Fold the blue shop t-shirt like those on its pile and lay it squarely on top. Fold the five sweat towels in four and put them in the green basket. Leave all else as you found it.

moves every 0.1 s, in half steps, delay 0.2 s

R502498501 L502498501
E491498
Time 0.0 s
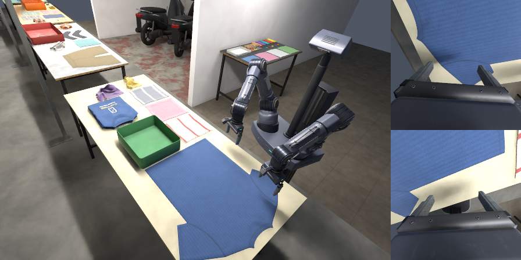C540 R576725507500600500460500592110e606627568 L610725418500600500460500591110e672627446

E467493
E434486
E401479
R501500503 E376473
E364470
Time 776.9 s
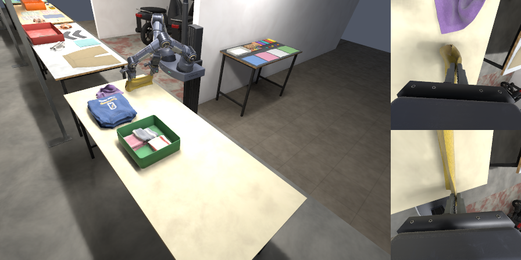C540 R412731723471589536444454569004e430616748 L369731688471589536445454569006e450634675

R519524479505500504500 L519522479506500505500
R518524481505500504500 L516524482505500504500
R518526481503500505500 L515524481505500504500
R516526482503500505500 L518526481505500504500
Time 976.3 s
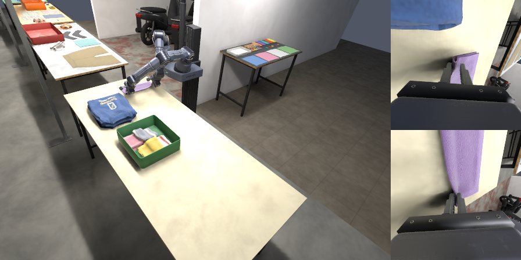C540 R415753710462579548451439562006e434642727 L366753671462579549451438562020e450659654

hold
hold
hold
R505496496 L502494497
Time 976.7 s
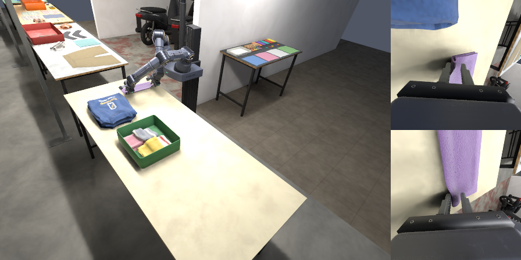C540 R415752711462579548451438562023e434641727 L365752672462579549451438562025e449659655

R509492492 L507492490
R515486484 L515484484
R517478481498500499503 L520476480498500499503
R515470484490500493500 L515468484490500493500
R508462493483500487506 L508464493483500487505
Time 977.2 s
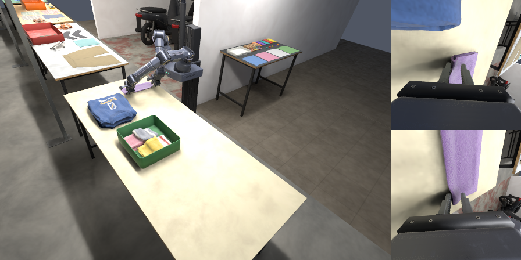C540 R416751709462579549451438562023e434641727 L367750670462579549451438562025e451658654

R502460501478500483500 L502460501478500483500
R502458501478500483508 L502458501478500483500
R500458503481500485500 L500458503481500485500
R499460504483500487500 L499458504483500487503
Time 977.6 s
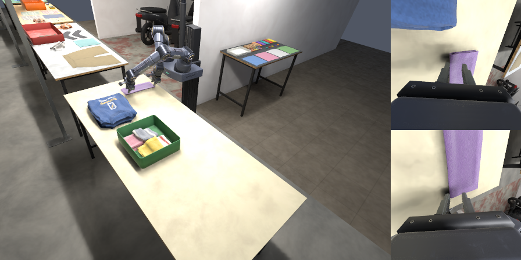C540 R418744706469586539446450568029e431631732 L369743667469586540447449568030e449647659

R499468504487500490500 L499466504486500489500
R499480504492500494500 L499480504490500493500
R499490502 L500490503
hold
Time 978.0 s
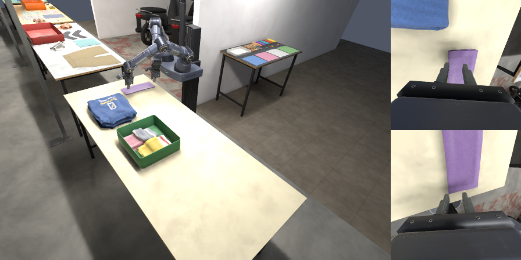C540 R418736707478593528442464573031e425621740 L368735668478593529442464573033e446638666

L500498503
hold
hold
R498496506498498499500 L504496501499504502500
R493494510495494496503 L508494499497508500503
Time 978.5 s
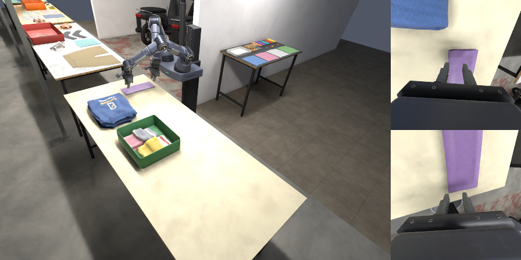C540 R418735707479594527442466573031e424620741 L368734668479594527442466574033e445637668

R485490516493486492500 L515490497496514499500
R477486520493480490505 L524486495494522498505
R472484524490476487500 L530482493492528497500
R468484526488474486506 L533482493492530497503
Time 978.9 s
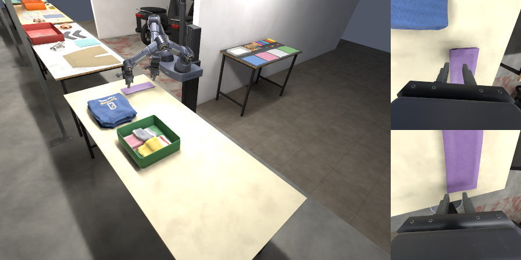C540 R416734708480595524437469571031e422617744 L370733667481594527446467578033e446636667

R468486526488472486500 L532484494492532497500
R467488523488472486500 L530486497492532494500
R467488523488472483500 L528490499491532496500
R467490523488472483505 L525492504492532497504
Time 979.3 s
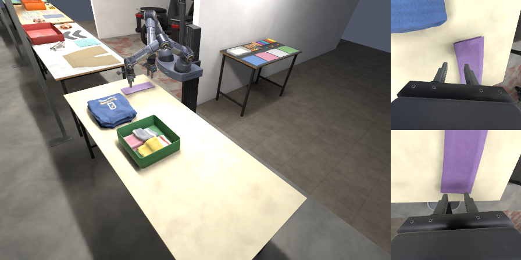C540 R410731712486598514424480562039e412611753 L376730666487596525461472588041e449633667

R469494521488470486500 L522494507493532500500
R468496519490470487500 L518498509495532504500
R471498515492468491500 L513500513496530509500
R473500515492468497500 L513500513497530510500
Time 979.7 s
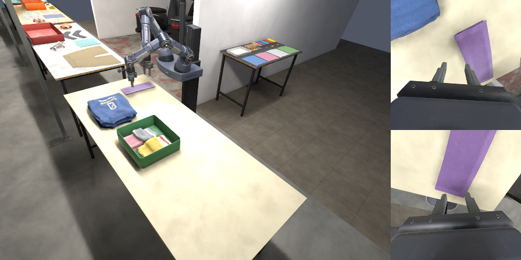C540 R403729717497600502409496542044e400609764 L382728665496598521486478597045e450631668

R473502515493466500500 L515500514497532510500
R471502515493466500503 L515502517497532510504
R469504514493466500500 L512504517496530512500
R469506514493466500505 L513504515497530510505
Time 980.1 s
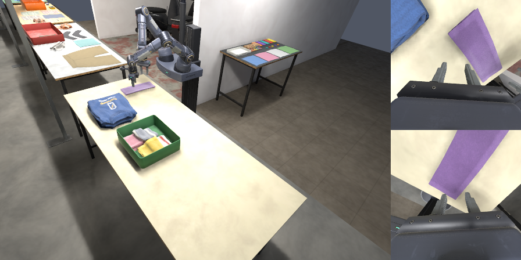C540 R396729720501600496402502520044e391609771 L385729668494598520509481598045e454629667

R470506513493466500500 L512504517497532510500
R470506513493466500500 L512506517497532510506
R470506513493466500500 L512506517497532510500
R470506510493466500500 L512506517497530510500
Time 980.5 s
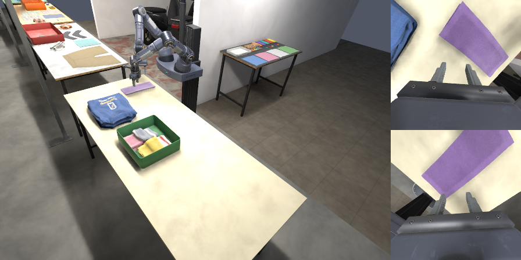C540 R390730723503600492400503494049e384611777 L387730671491598519533485593050e457628666

R472508507493466500500 L511508519499530512500
R475510506493466500503 L511508519499532512500
R476510505493466500500 L509508517496532512503
R479508501493466500504e464530528 L509508517496530512500
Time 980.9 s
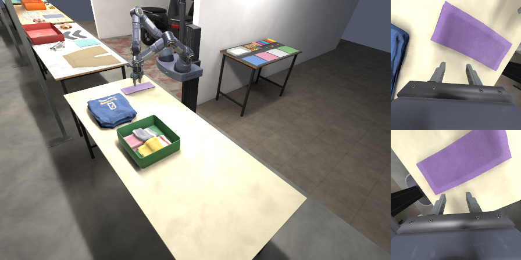C540 R384732724506599488404503472049e377615783 L389731674488597520552489585051e460628664

R481508498493466500500e465532523 L509510517497530510500
R485512493491468498500 L507512520498530509500
R484526478489480494500 L506524532498520506500
R485540461486490492504 L504538548500508503504
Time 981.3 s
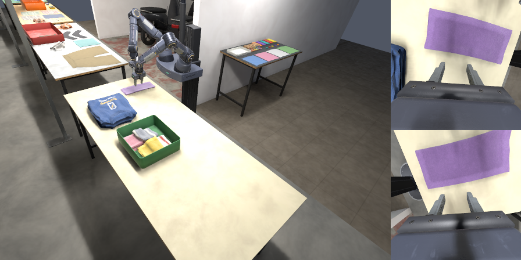C540 R378734724511598485416501446053e370620788 L391734678484596521573497569054e462629662

R490550447484496491500 L497548556
R501548446489500491500 L492546550
R507538455492502494500 L491538541
R508524466492502497500 L494526528
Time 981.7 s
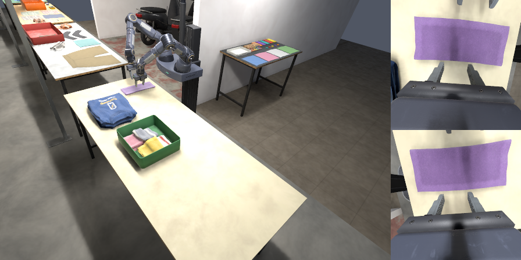C540 R375742717518596477422500438057e362631787 L391741687483596522579499562058e458632662

R507510485 L499512514
L501502506
hold
hold
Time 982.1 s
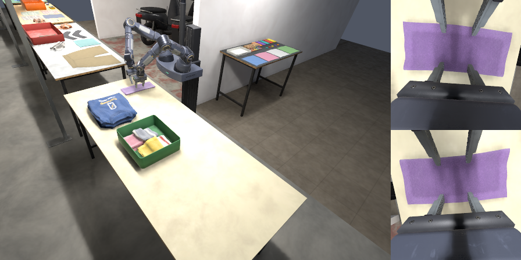C540 R376748709521594473421500438057e359639782 L389748693483596522579499562058e451634665

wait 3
R503498500
L503498500
hold
hold
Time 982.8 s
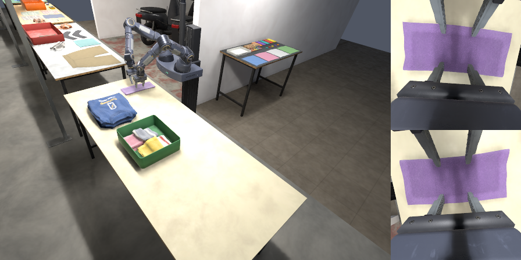C540 R377748709521594473421500438057e359638782 L389748693483596522579499562058e451634665

hold
R502504501 L500504500
R502508501 L499508502
R502510501 L500512503
R502512501 L500512503
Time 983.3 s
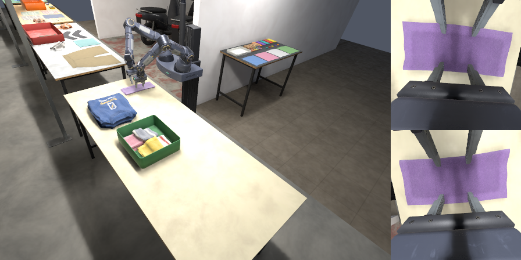C540 R377748709521594473421500438057e359639781 L389748693483596522579499562058e451635664

R502516501 L500514503
R502516501 L500516503
R502516501 L500518503
R503516502 L500518503499500502500
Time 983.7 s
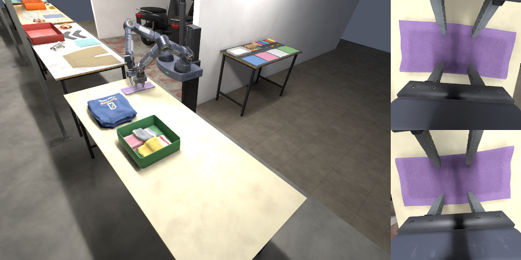C540 R377752709521594473421500438057e359640780 L389751693483596522579499562058e450636664

R503516502 L500514503
R502514501 L502512501
R502510501 L502512501
R502510501 L502510501
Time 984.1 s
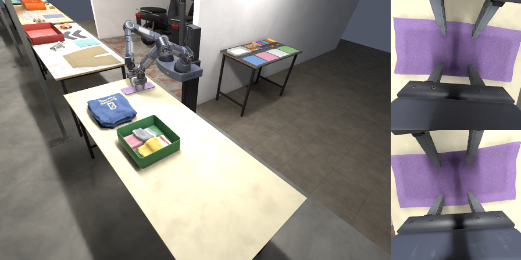C540 R377755709521594472421500439057e358643779 L389755694483596522579500562058e447639665

L500506503
hold
hold
hold
R502508501500500500496 L502506501500500500496
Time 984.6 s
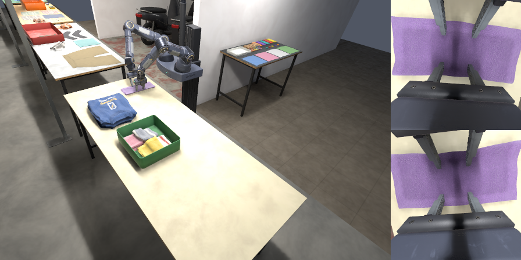C540 R377756709521594472421500438057e358644778 L389756694483596522579500562058e447640665

hold
hold
hold
L502504501
hold
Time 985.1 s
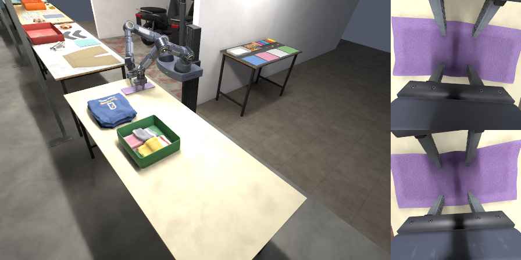C540 R377756709521594472421500438054e358644778 L389756694483596521579500562054e446640665

R503508502502500501496 L502506501500500500496
hold
hold
hold
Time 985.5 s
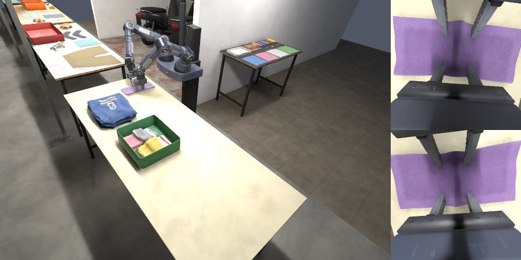C540 R377756709521594473421499438050e358644778 L389756694483596521579500562051e446640665

R502508501500498500495 L502504501500500500496
hold
hold
hold
